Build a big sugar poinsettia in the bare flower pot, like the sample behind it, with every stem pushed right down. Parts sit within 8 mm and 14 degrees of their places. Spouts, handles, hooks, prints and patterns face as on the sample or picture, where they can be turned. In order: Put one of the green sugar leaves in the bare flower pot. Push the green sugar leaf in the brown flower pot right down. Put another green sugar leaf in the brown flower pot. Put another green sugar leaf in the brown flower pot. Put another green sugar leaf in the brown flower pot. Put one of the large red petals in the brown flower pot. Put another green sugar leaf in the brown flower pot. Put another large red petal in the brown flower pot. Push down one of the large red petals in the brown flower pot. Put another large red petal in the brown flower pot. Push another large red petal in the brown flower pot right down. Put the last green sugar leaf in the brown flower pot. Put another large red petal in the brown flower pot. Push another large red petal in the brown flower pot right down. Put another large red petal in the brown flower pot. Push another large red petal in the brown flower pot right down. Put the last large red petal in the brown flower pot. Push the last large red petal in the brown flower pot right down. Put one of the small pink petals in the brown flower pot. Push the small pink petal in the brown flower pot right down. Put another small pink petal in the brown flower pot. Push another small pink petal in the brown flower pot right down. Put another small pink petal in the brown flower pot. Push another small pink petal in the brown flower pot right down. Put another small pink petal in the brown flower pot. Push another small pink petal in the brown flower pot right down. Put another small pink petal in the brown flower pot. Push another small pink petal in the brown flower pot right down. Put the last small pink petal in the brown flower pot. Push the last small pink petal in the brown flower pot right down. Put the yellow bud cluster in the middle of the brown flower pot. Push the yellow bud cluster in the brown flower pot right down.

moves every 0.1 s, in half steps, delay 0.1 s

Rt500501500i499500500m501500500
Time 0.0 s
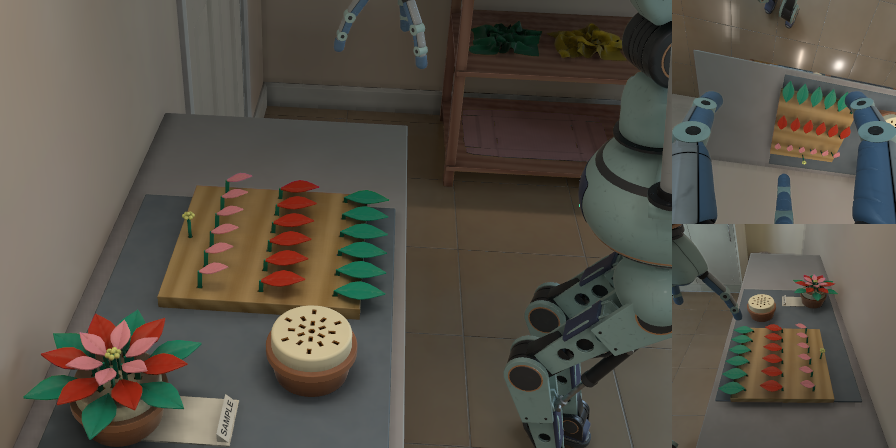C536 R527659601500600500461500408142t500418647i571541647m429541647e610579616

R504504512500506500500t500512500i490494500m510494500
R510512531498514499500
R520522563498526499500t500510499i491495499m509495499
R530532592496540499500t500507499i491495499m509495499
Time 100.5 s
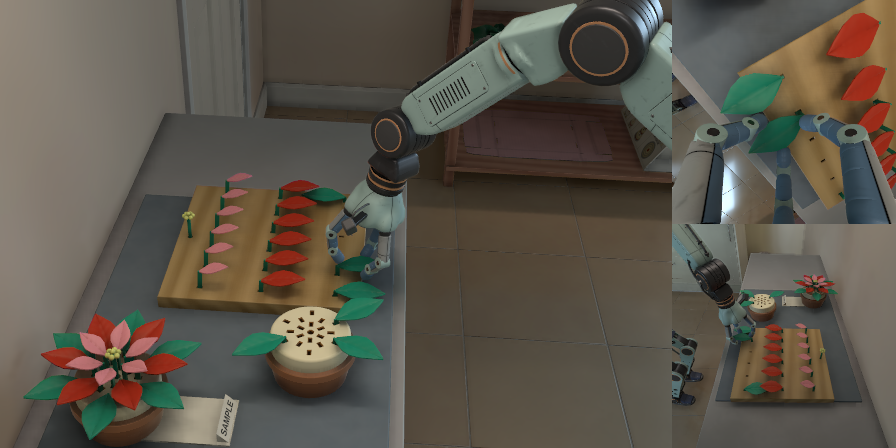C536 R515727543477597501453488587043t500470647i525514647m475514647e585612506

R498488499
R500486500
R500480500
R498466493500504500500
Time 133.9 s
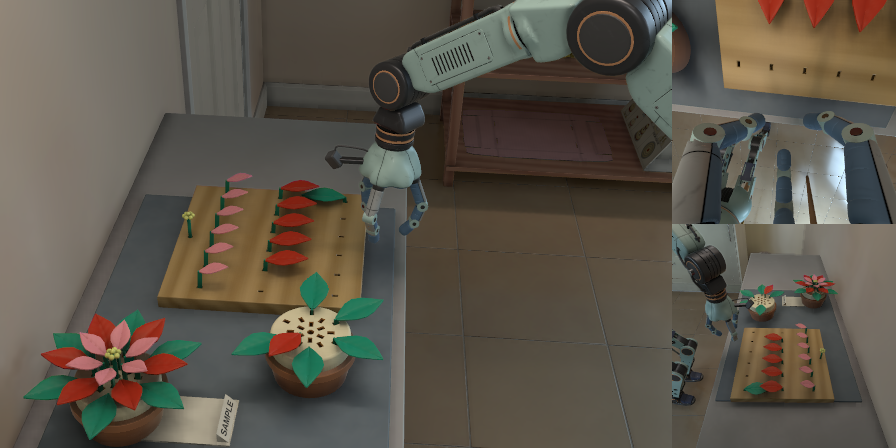C536 R526716551494600493553509584051t500467647i529516646m471517647e589610509

R532508541497582503500
R532506541497580503500
R532506539497580503500
R528506534499572502500
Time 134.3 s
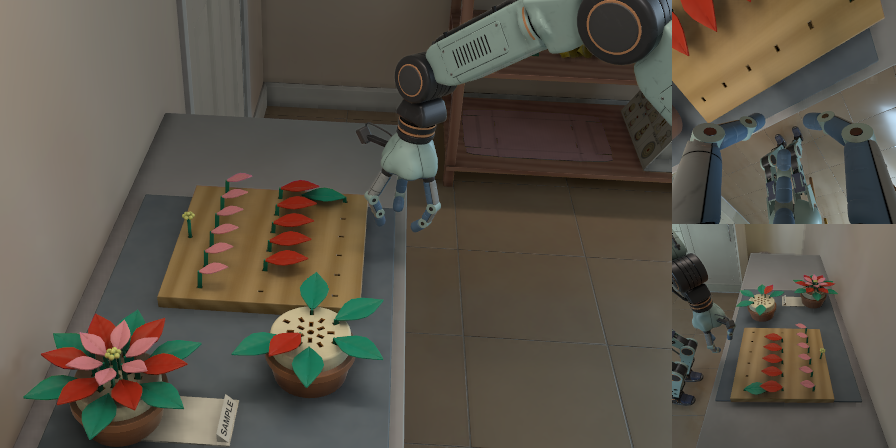C536 R533717560488599496592512538051t500467647i529516646m471517647e593608513

R523506530499560502500
R516504521499544502500
R512502515500530500500
R505500508500514500500
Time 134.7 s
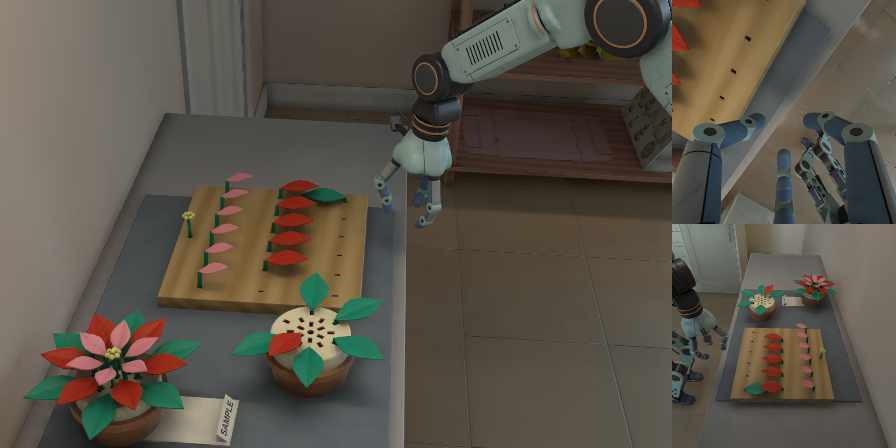C536 R537718566486599500599514497051t500467647i529516646m471517647e595607515

hold
hold
hold
B503498500
B511494500
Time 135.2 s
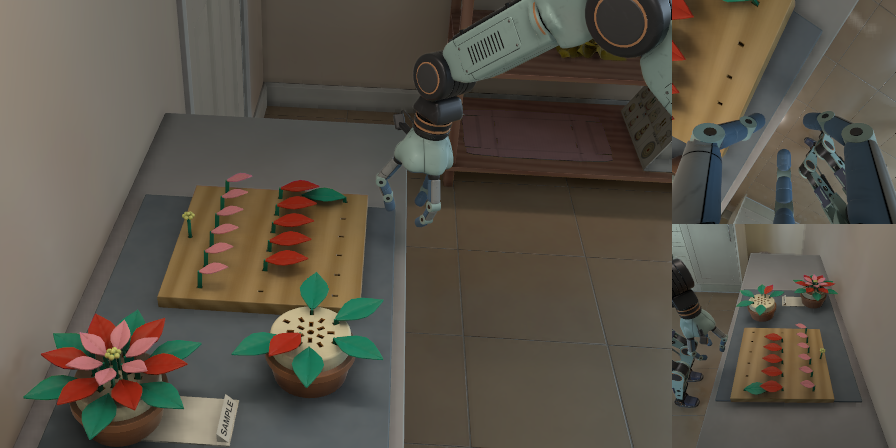C536 R538718567486599500599514494051t500467647i529516646m471517647e596607515

R497502501 B523488500
B535481500
B544476500
B550473501
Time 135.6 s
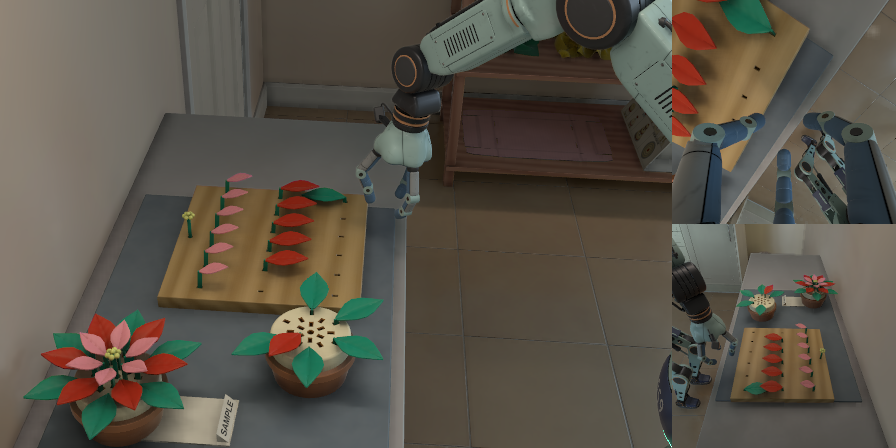C536 R527718574486599501599514494051t500467647i529516646m471517647e587607521

B553471501
B553471500
B551472500
B545475500
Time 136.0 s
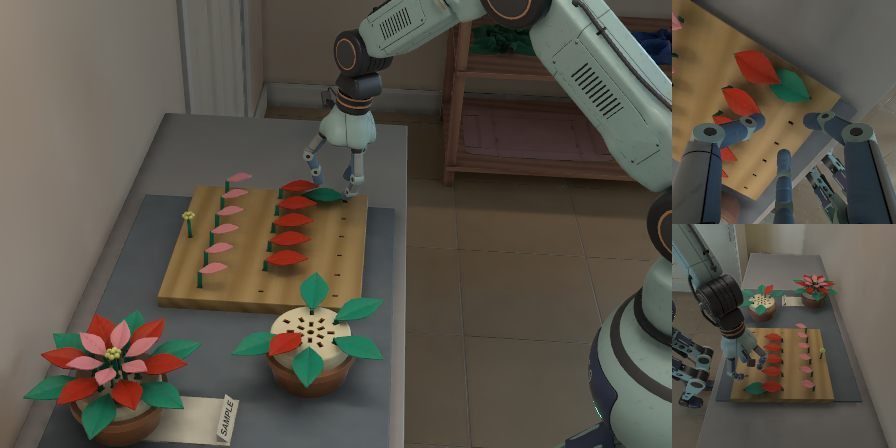C536 R504718588486599500599514494051t500467647i529516646m471517647e565607535

B537480500
B526486500
B514492500
hold
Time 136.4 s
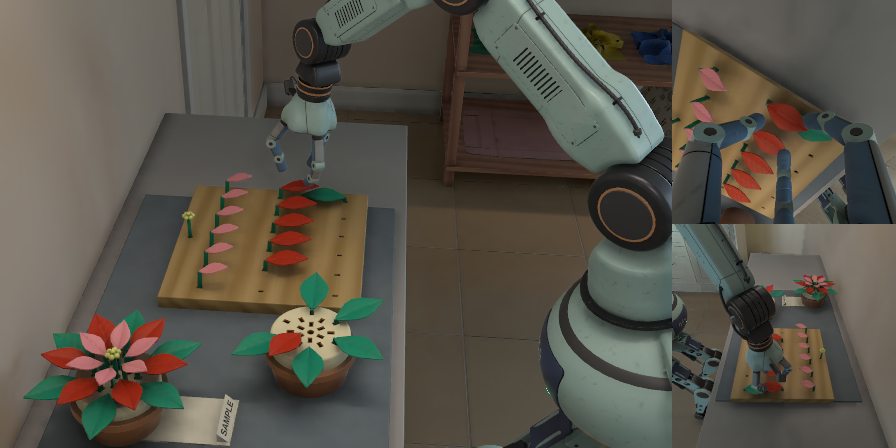C536 R490719597486599500599513494051t500467647i529516646m471517647e549607545

hold
hold
hold
hold
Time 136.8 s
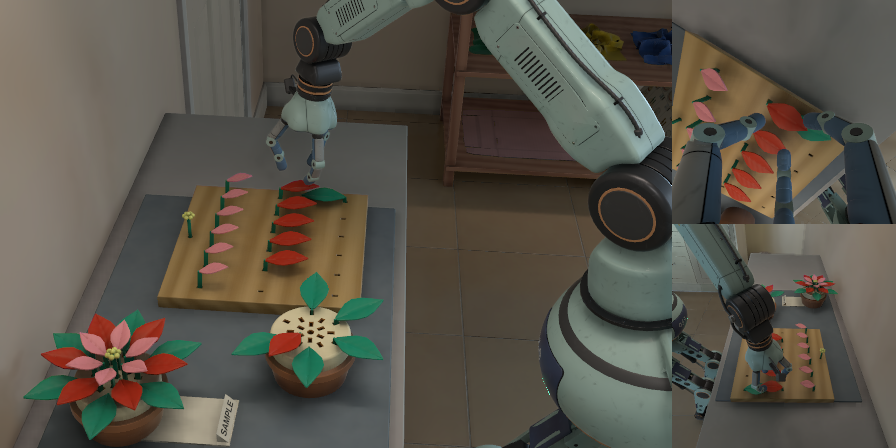C536 R490718597486599500599514494051t500467647i529516646m471517647e549607546

hold
hold
R500508500t500503499i498499500m503498499
R499518502t500506498i494497498m507496497
R499522502499498497500t500502499i498499500m503498499
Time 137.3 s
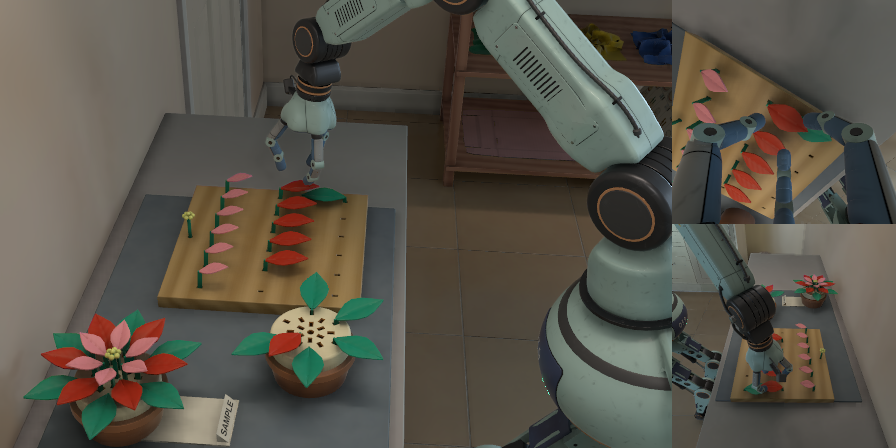C536 R490719597486599500599514494050t500468647i529516646m471517647e548607546

R497520501t500504499i495497499m505497499
R498522499t500500501i500500501m500500501
R500526500t500503500i495497499m504498499
R497520501t500497501i502501501m497502501
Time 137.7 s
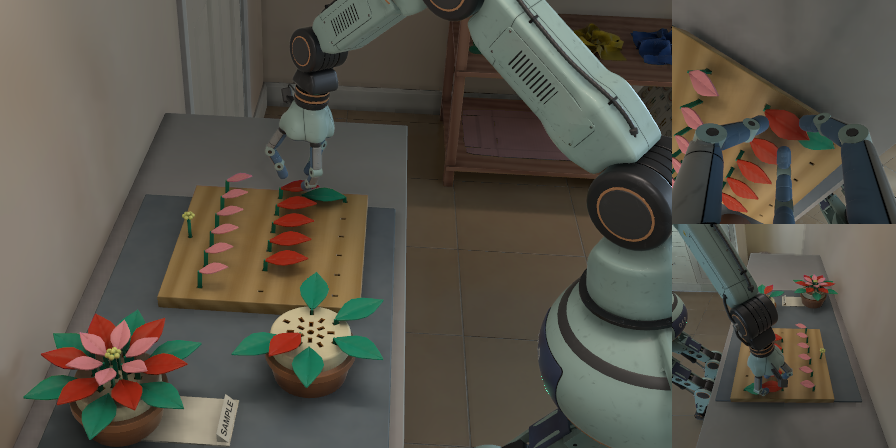C536 R490723598487599500599513495039t500472646i524514646m477513645e547610548

R493510502
R489504500
R489502500
hold
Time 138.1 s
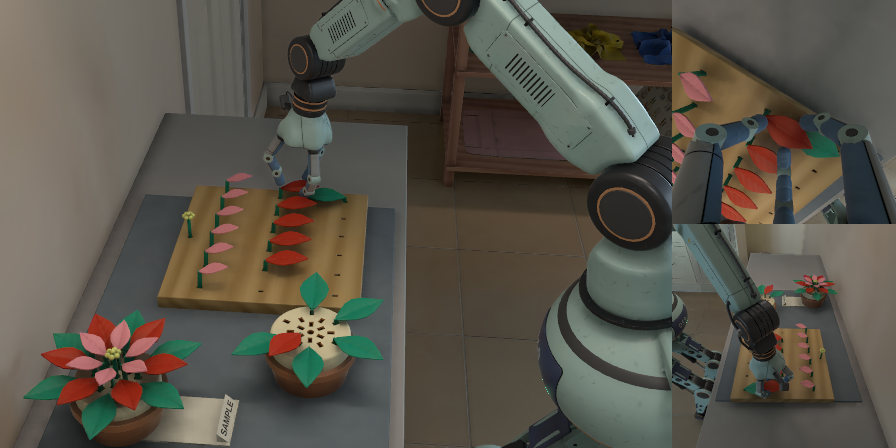C536 R489726598487599500599513495044t500470646i526515646m474515646e545613548

hold
R500500500
hold
Rt500503501i498499501m502499501
hold
Rt500503500
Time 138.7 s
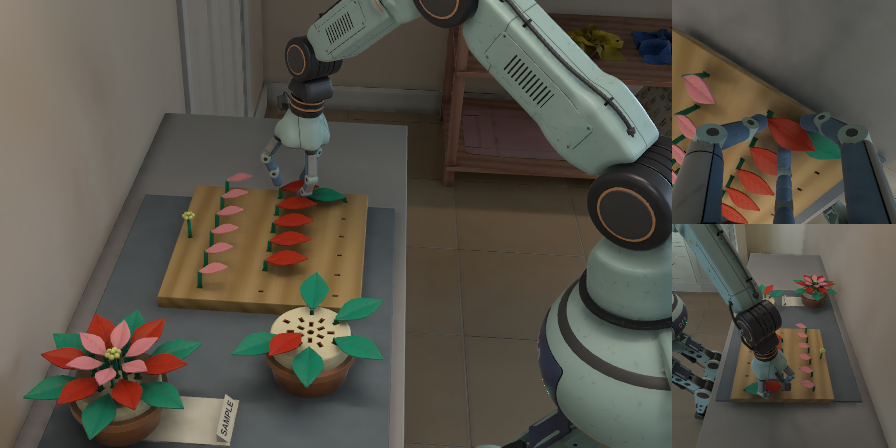C536 R488727598487599500599513495043t500471647i526515647m474515647e545613548

Rt500504500i497498500m503498500
Rt500503499i496498498
Ri495498499m504498499
Rm505498499
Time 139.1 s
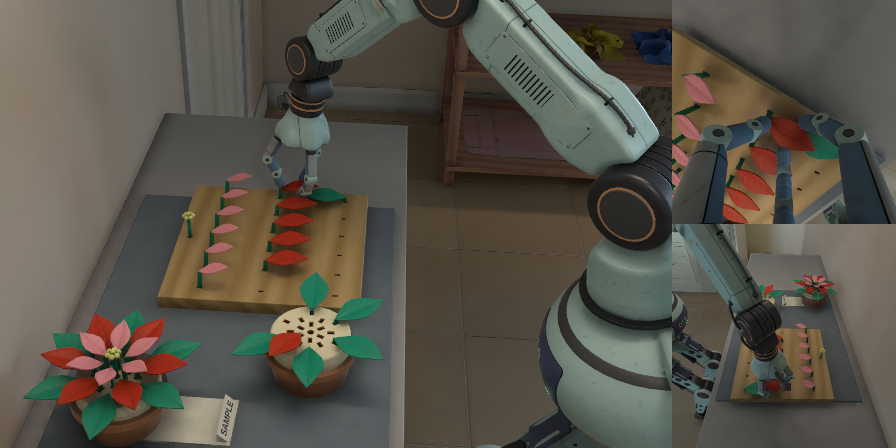C536 R488726598487599500599513495038t500475647i524513647m475514648e545613548

Ri495499499
hold
hold
R497500501
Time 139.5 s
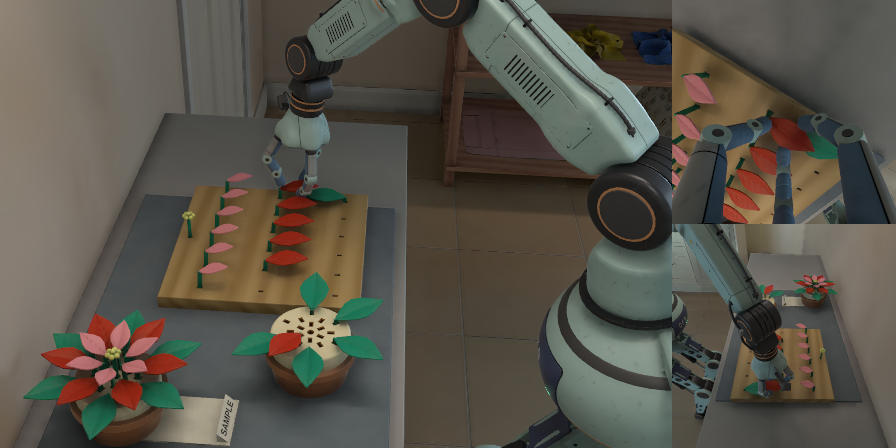C536 R488726598487599500599513495037t500475646i523513647m476513647e545613548

R497498501
R500494500
R500492500
R500490500
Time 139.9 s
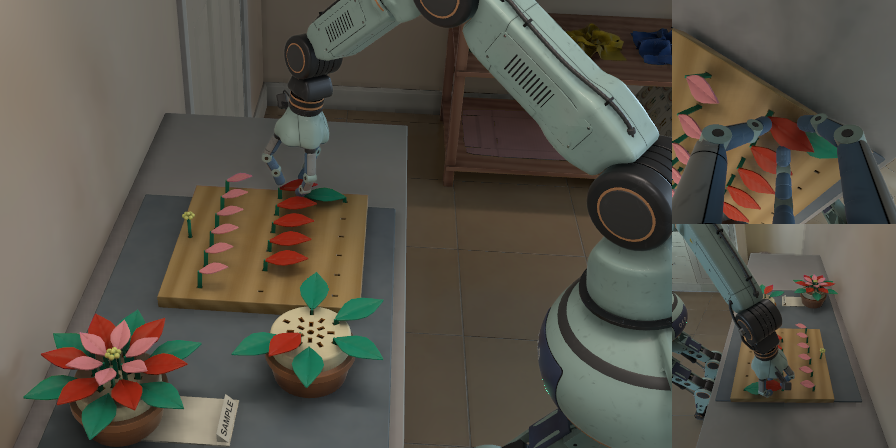C536 R488726598487599500599513495036t500475646i523513647m476513647e545613548

R500490500
R500494500
R500496500
hold
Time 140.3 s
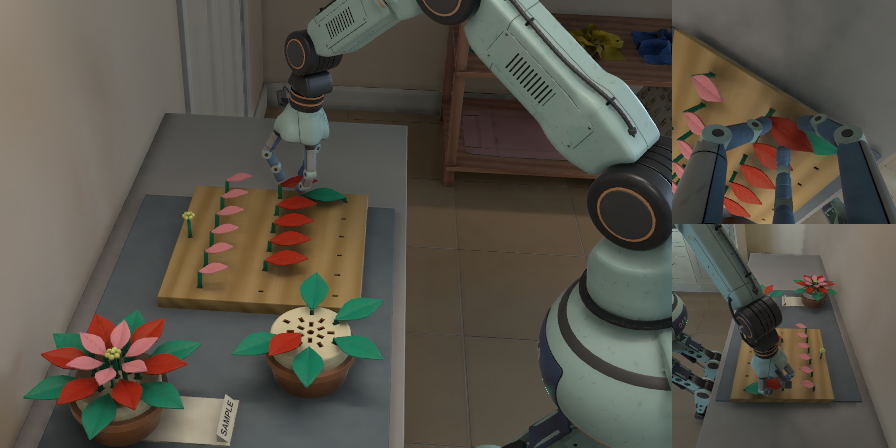C536 R488724598487599500599513495036t500475646i523513647m476513647e545612548

hold
hold
R500498500
R500496500
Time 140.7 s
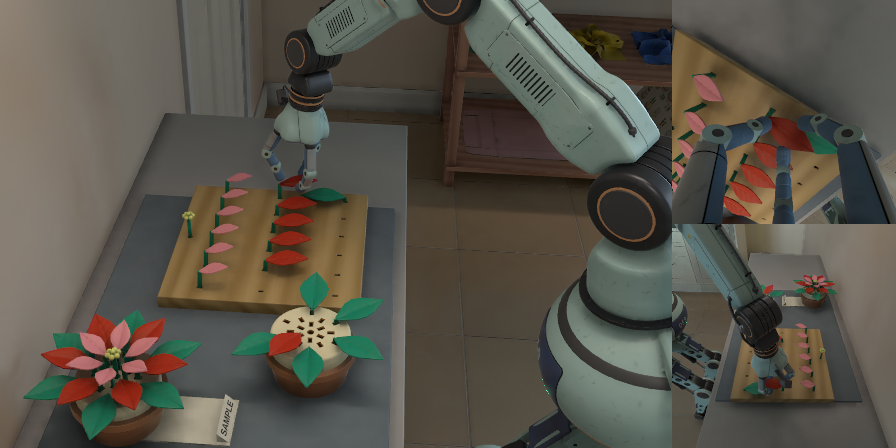C536 R488724598487599500599513495036t500475646i523513647m476513647e545612548

R500492500
R500488500
R499486502
R500480500500498500500
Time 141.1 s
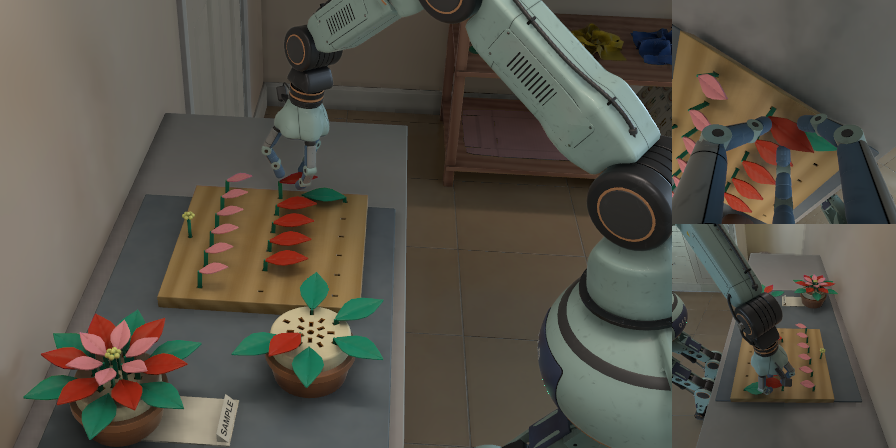C536 R488722598487599500599513495036t500475646i523513647m476513647e546611547

R501464496500492500500
R503452491500482500500
R503454480500458500500
R503464467500434500500
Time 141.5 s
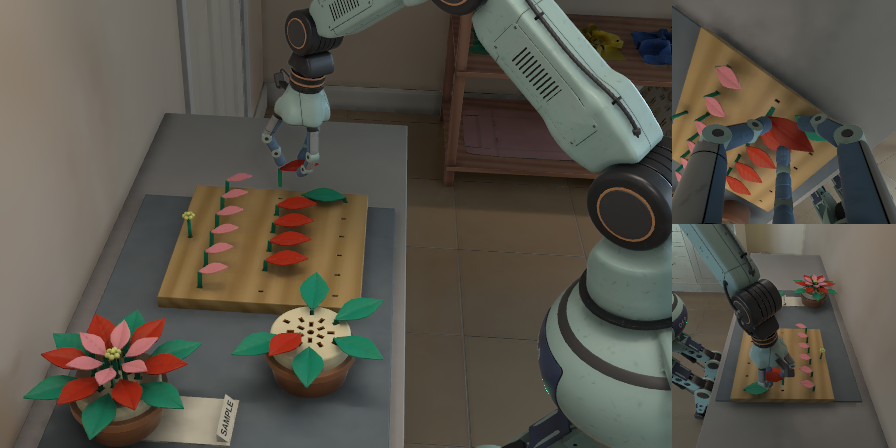C536 R488713596487599499599513506036t500475646i523513647m476513647e548607546

R504474461500424500500
R502480458500420500500
R499484457498418499500
R495490456498420499500
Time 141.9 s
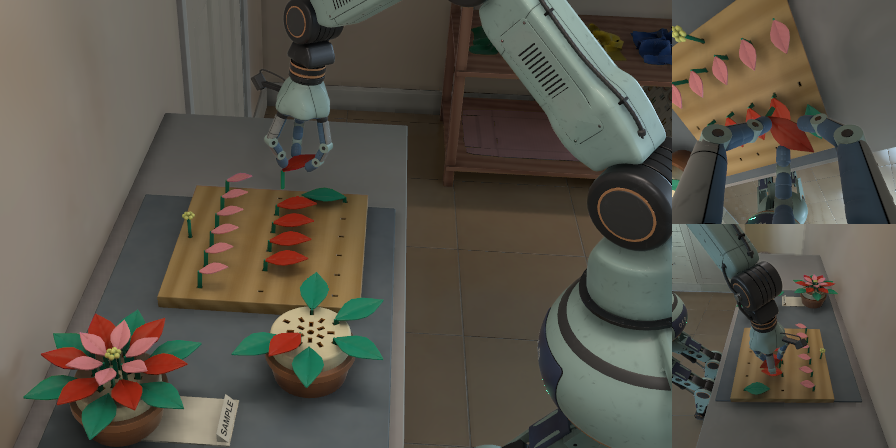C536 R489708588489599492580513559036t500475646i523513647m476513647e550603542

R494490453497420501500
R492490450499418502500
R491490448500418500500
R489492447498420499500
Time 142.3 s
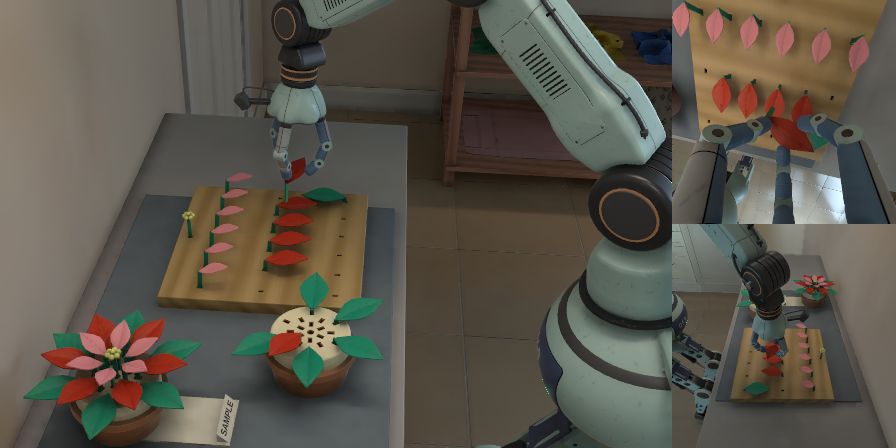C536 R488706577496599487531514594036t500475646i523513647m476513647e549601538

R489492443498420499500
R488490438498418499500
R490490435498418499500
R490490435500418500500
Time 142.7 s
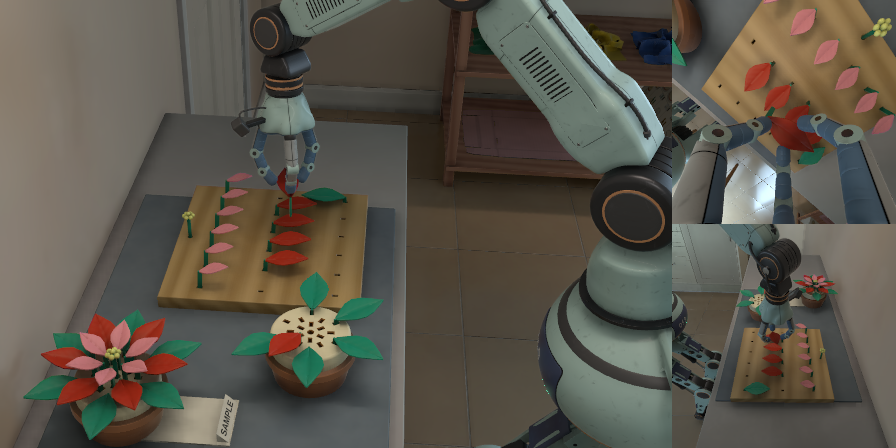C536 R486704564505599486471515595036t500475646i523513647m476513647e547600532

R491490431500418500500
R492490427498418499500
R495490426499420497500
R496490424499420497500
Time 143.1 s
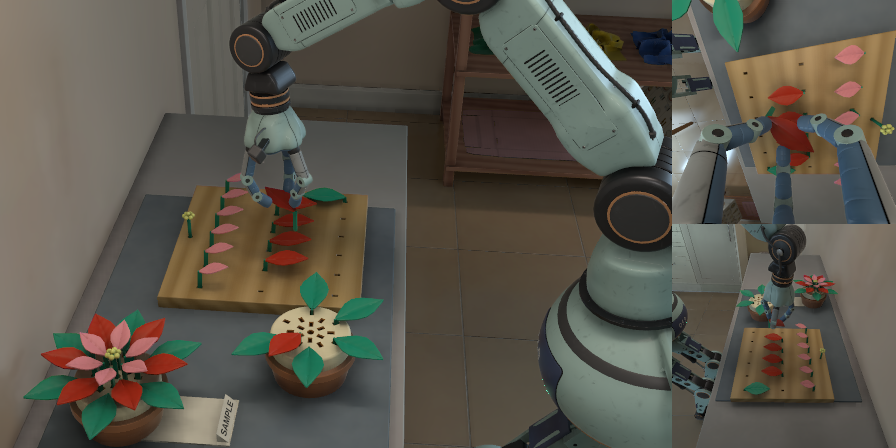C536 R485702549512599491422515561036t500475646i523513647m476513647e546598524

R499490421498418499500
R503490420498420499500
R508490420500420500500
R508490418500418500500
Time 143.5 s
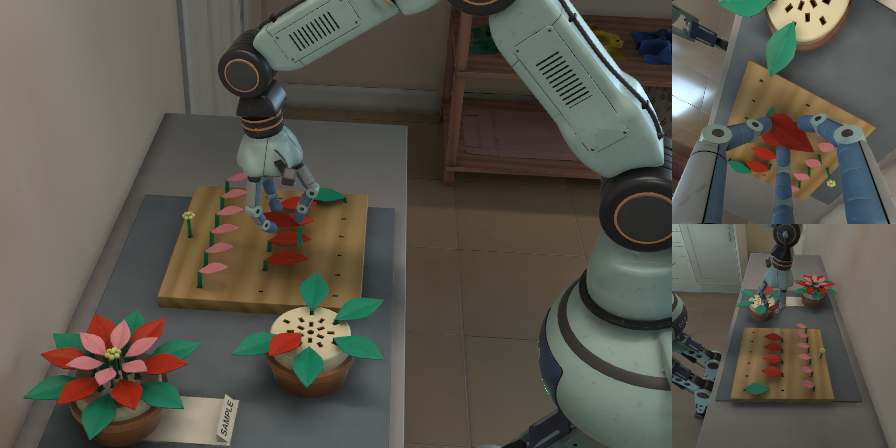C536 R486700532516599500401516505036t500475646i523513647m476513647e547594515

R513492417499420497500
R516494421501420498500
R518496421501418498500
R522498423498420499500
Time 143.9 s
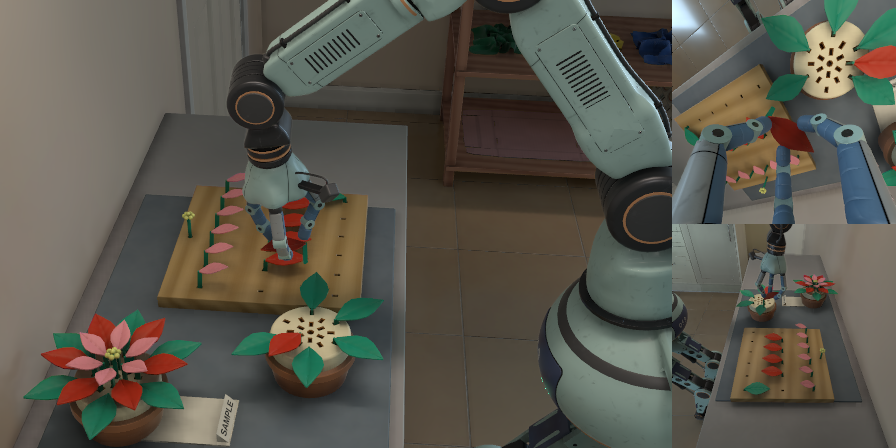C536 R489698515514599510417517447036t500475646i523513647m476513647e552589505

R523502425498420499500
R526504429500420500500
R527506431501420498500
R529508432501420498500
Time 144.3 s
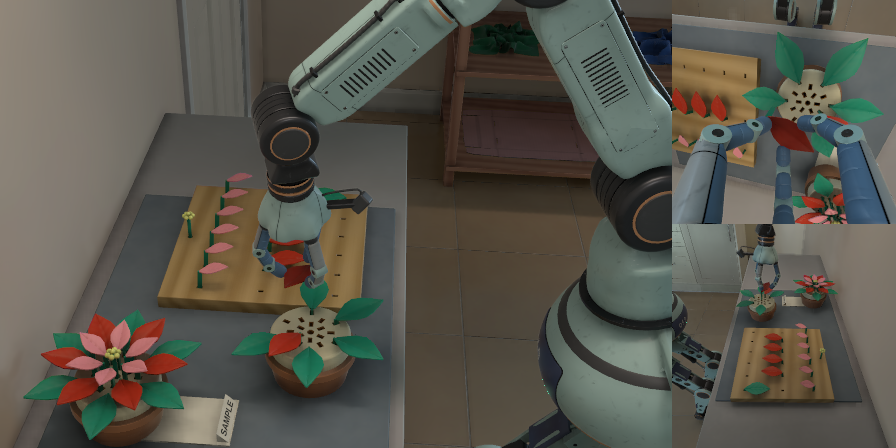C536 R494699499506599516463517409036t500475646i523513647m476513647e558585499

R530510436500420500500
R532512441500422500500
R527512450500430500500
R523514459500440500500
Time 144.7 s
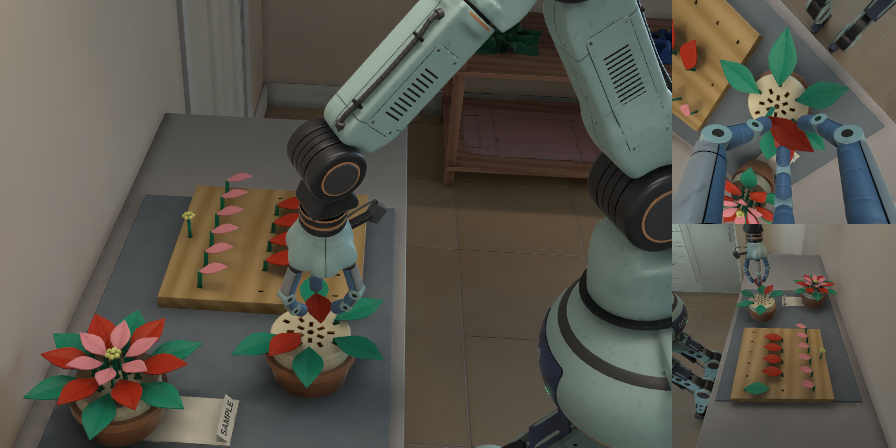C536 R501701486496598518521518404036t500475646i523513647m476513647e564582494

R517516472500458500500
R510518484498474499500
R503514492498488499500
hold
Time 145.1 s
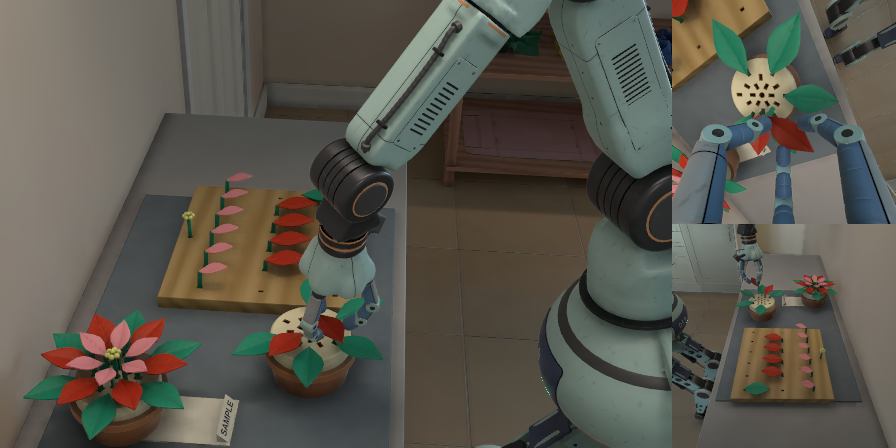C536 R504705481492598516547518414036t500475646i523513647m476513647e566581493

R500500500
hold
R502500501
R503510503
R505520504
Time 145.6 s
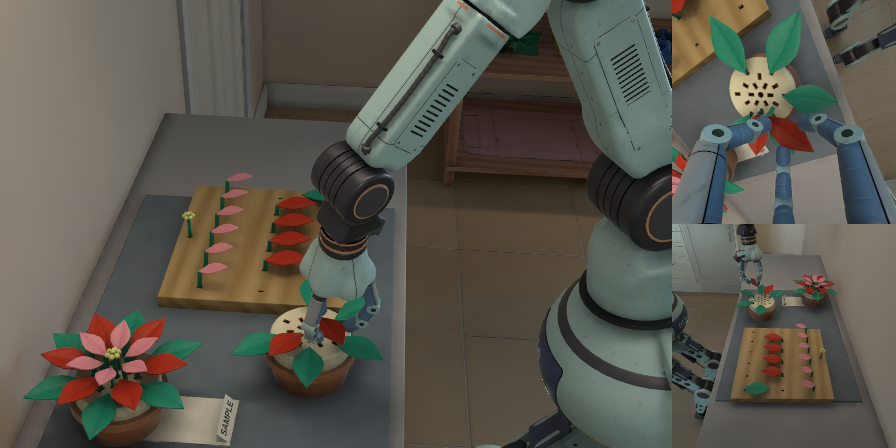C536 R504705481491598515547518414036t500475646i523513647m476513647e566581493

R503518503498498499500
R499510502
R499506502496498499500
R499504502494498498500
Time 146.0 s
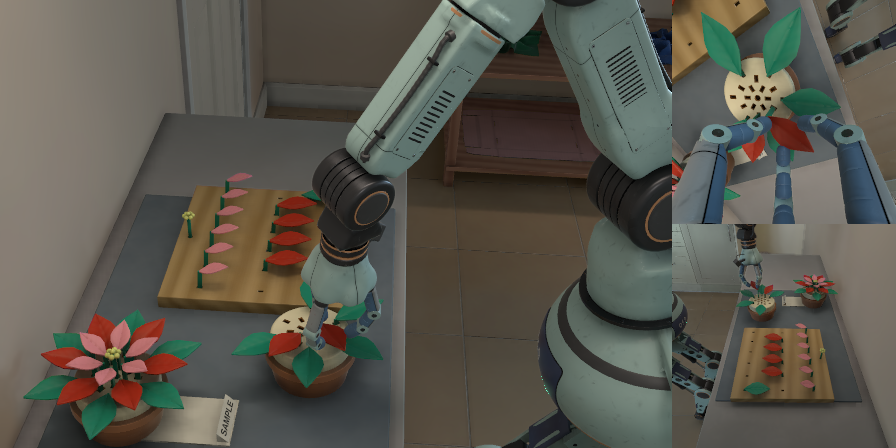C536 R504708481492599514548516414036t500475646i523513647m476513647e564582493

R498504506488498493500
R497502508482498491500
R496500505487498495500
R497500501494500498500
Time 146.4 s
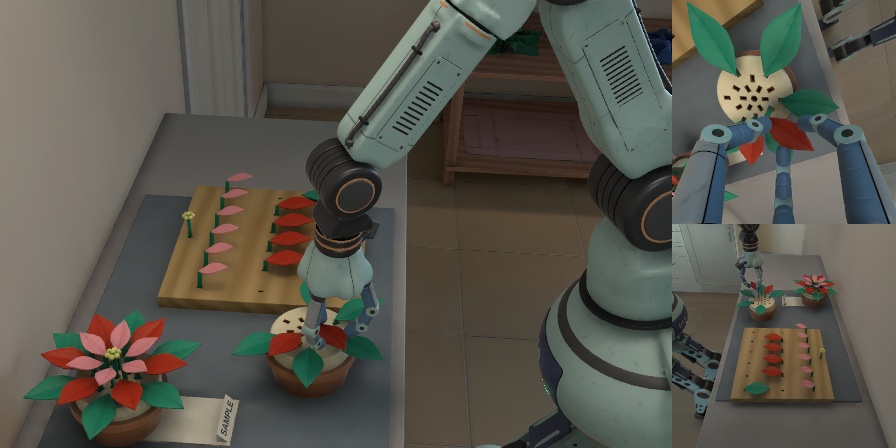C536 R504709482496600504550506414036t500475646i523513647m476513647e563583495

hold
hold
R503500499
R503502497498498499500
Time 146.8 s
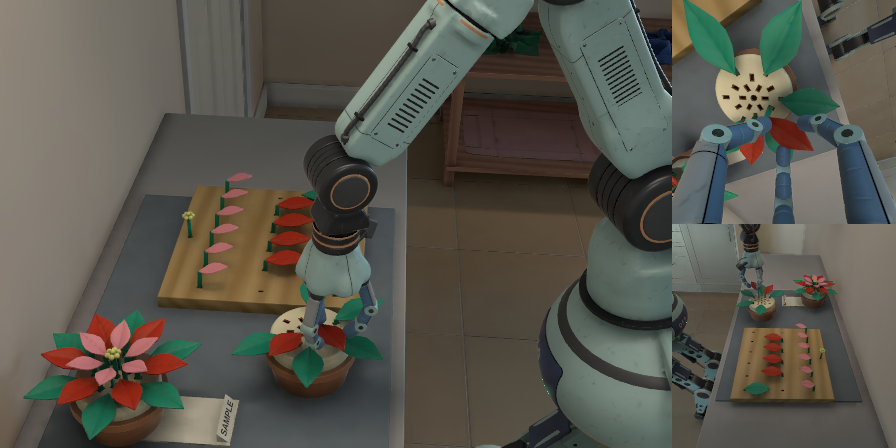C536 R504709482497600503550504413036t500475646i523513647m476513647e562583495

R500502500491498495500
R499504504486500493500
R499506504486500493500
R499512502489500494500i498499499m503500499
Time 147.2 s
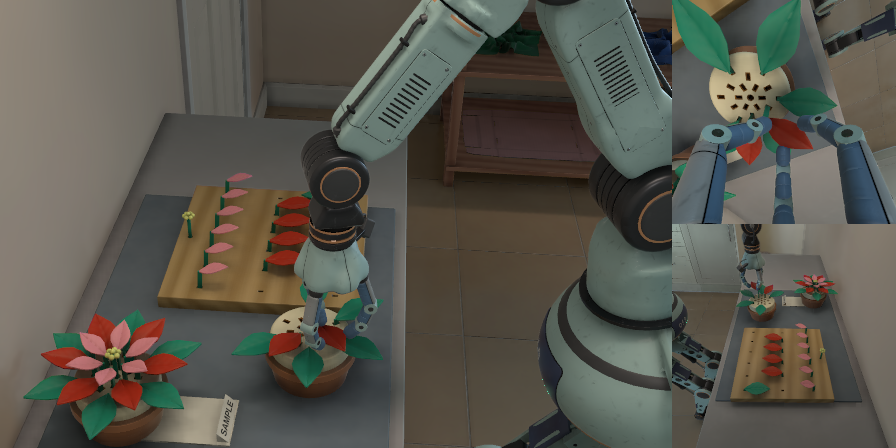C536 R504709482501600496551496414036t500476646i523513647m476513648e561583496

R500518500i497499499m505500498
R500522500i496498499
R501524498
R500526500
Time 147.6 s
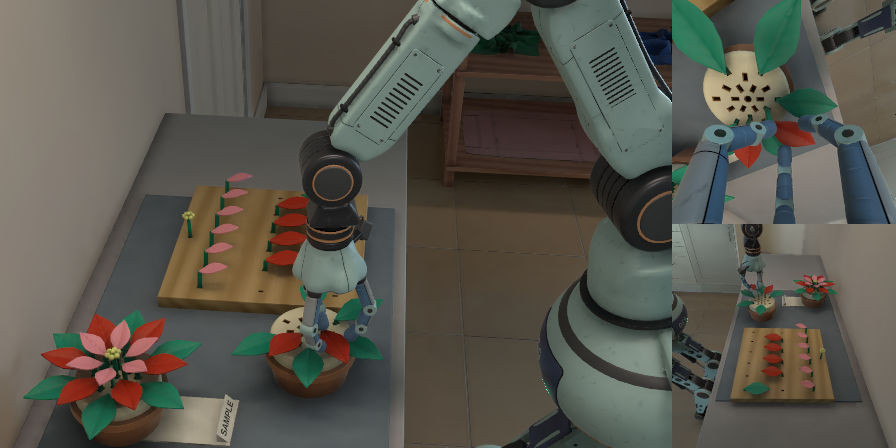C536 R504711482502600493551493414030t500483643i522513647m478514647e560584497

R501522503i496497498m503498499
R501518503
R499516502
hold
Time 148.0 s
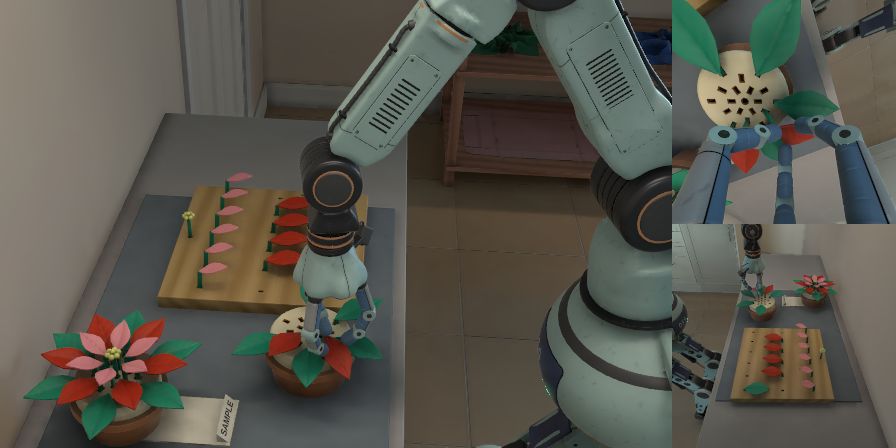C536 R504713482502600493551493414022t500489639i519511645m480513646e558585496

hold
hold
R499508502
R499504502
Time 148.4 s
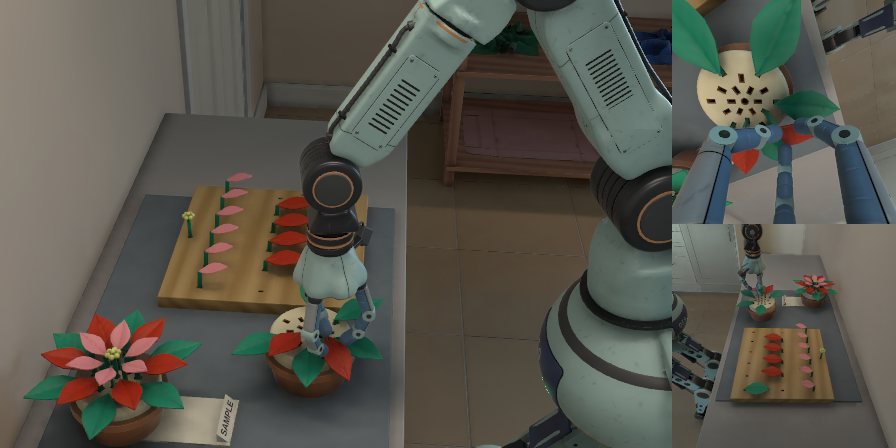C536 R504713482502600493551493414021t500489639i518510645m480513646e558585496

R497500501i503502501m498500501
R499500502
R499502502
Ri502501501
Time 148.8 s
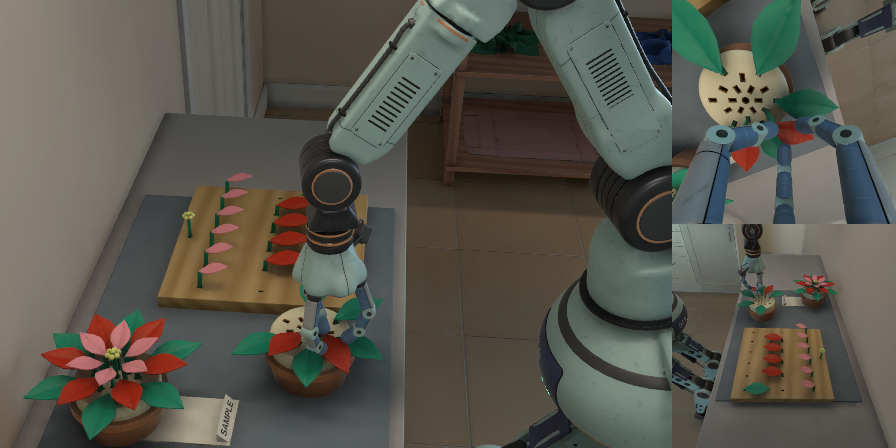C536 R504712482502600493551493414027t500484643i520511646m479512646e559585497

Rt500495503
Rt500495502m499500500
Rt500493503i502501500m498501500
Rt500492503
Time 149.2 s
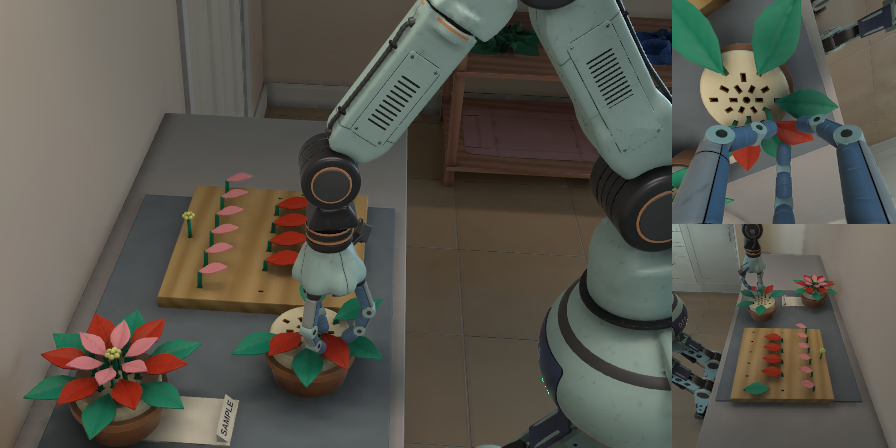C536 R504712482502600493551493414028t500482643i521512646m479512646e559585497

Ri502501500m499502500
Ri502502500m499502500
Rt500492503i502502500m498502500
Ri503502500m497502500
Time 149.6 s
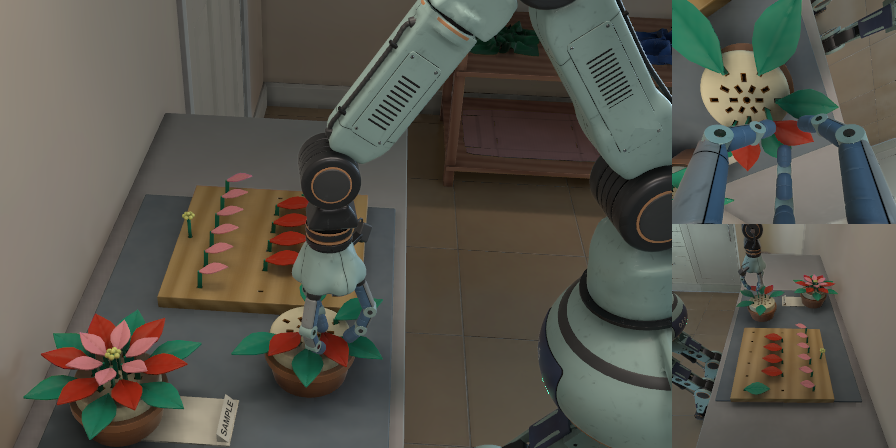C536 R504712482502600493551493414033t500481644i523513646m477514646e559585497

Rt500496501
Rt500497501
Rt500498501
hold
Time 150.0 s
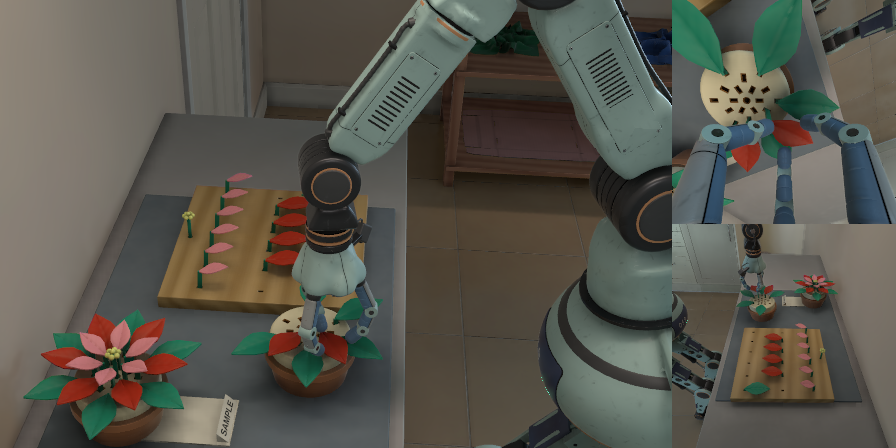C536 R504712482502600493551493414038t500479644i526515646m475515646e559585497

hold
R501498498
R501494498
R501490498t500498501
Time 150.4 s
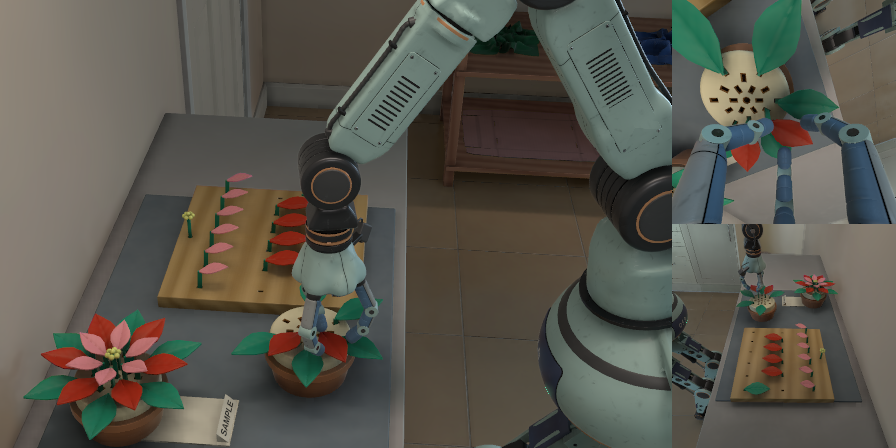C536 R504712482503600493551493414039t500477645i526515646m475515646e559585497

R500490500
Rm499500500
hold
hold
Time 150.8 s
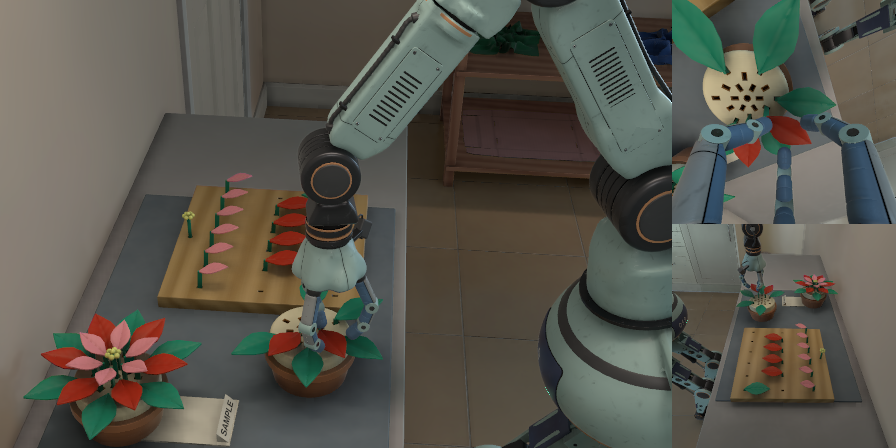C536 R504710482503600493551493414040t500476645i526515646m474515646e560584497

R501504496508502503500
R502506494516504508500
R503506492520504509500
R503508492518504509500
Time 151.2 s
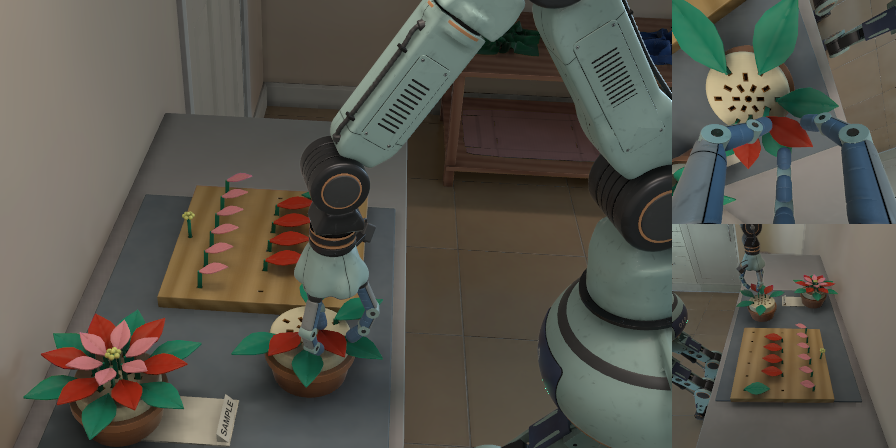C536 R504711481499600501549501413040t500476645i526515646m474515646e560584495

R501510496511502506500
R501510498
R499506502
R497506503
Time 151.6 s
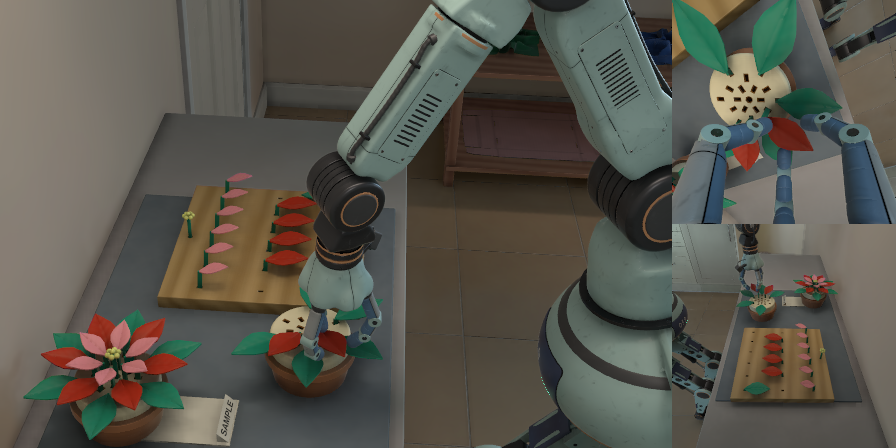C536 R504712481495600508548509413040t500476645i526515646m474515646e560584493

R497506503i500500501
R499506504
R498508506
R499510504
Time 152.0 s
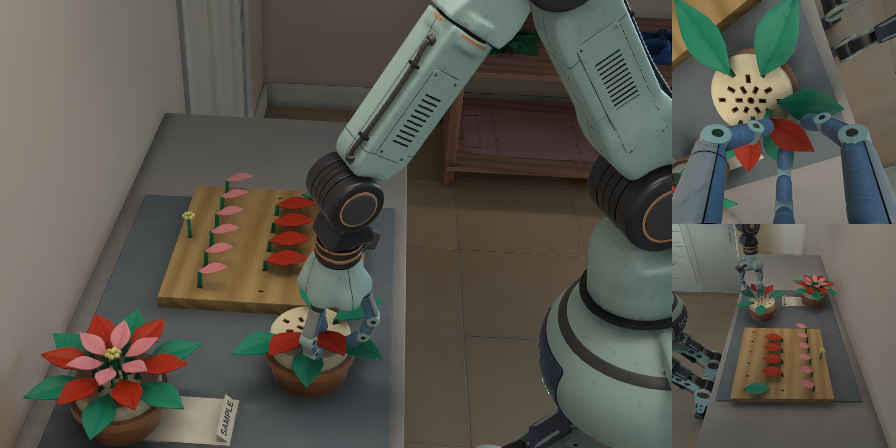C536 R504713482495600508548509413039t500478644i526515647m474515646e560584493

hold
hold
R498510506
R497512509t500498501
R499510504
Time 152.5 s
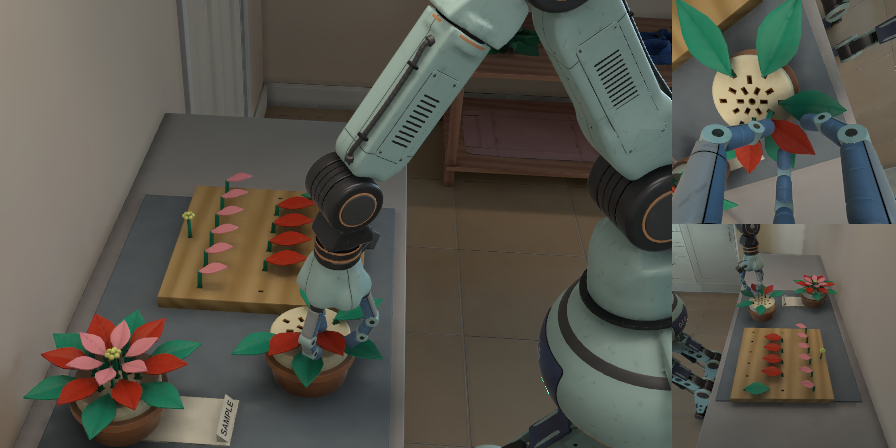C536 R503713482495600508548510413038t500479644i526515647m474515646e560584493

R501508496
R501508498
R499508504
R499510502
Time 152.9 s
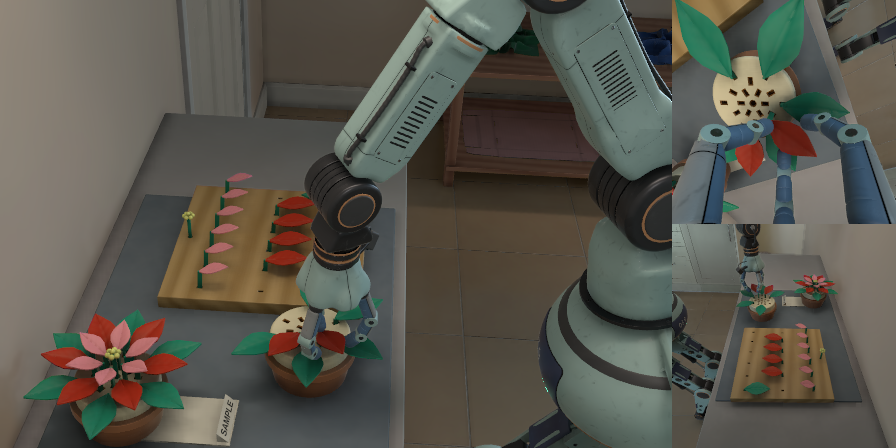C536 R503714483495600508548510413039t500478644i526515647m474515646e559585493

R501510496
R501510498
R499510502
R499512502
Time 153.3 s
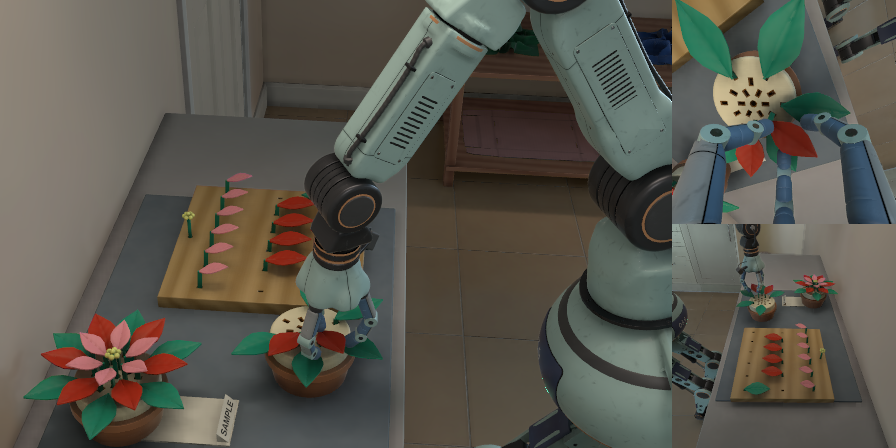C536 R503714483495600508548510413039t500479643i526515647m474515646e559585493

R501512498t500499501
Rt500498501
hold
hold
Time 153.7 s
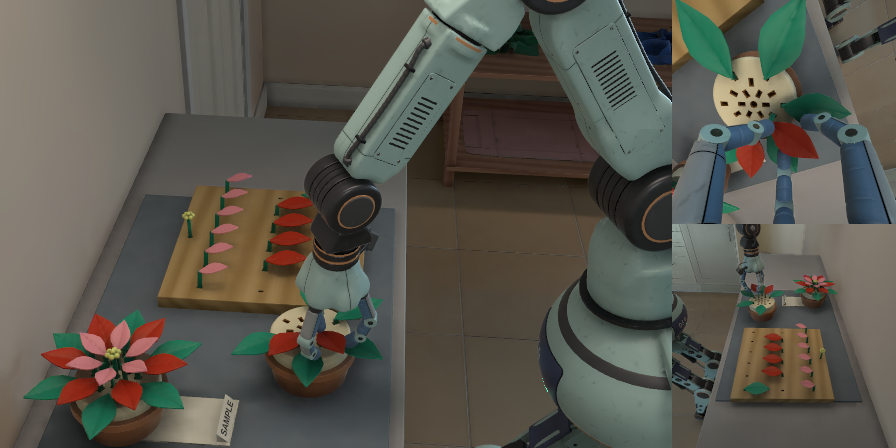C536 R503714483495600508548510413039t500479643i526515647m474515646e559585493

R499510502
R499508504t500499501
R500508500t500499501
R502510494
R501510498
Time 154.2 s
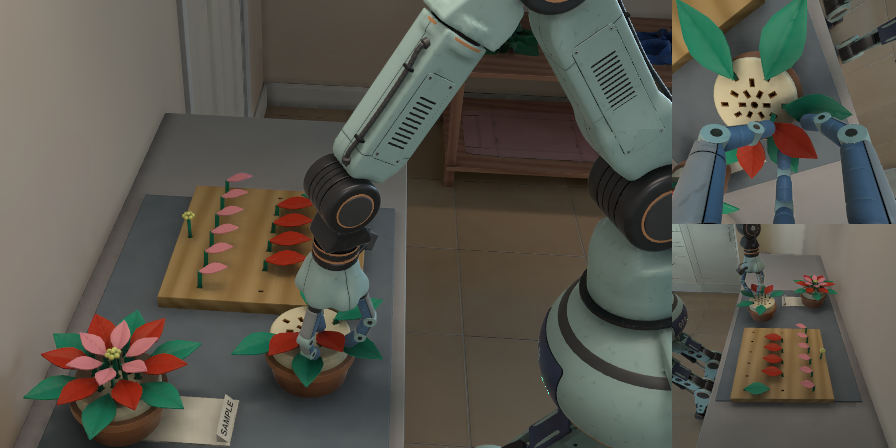C536 R503714483495600508548510413038t500480642i526515647m474515646e559585494

R499510504
R500510500t500499501
R502510494
R501512498
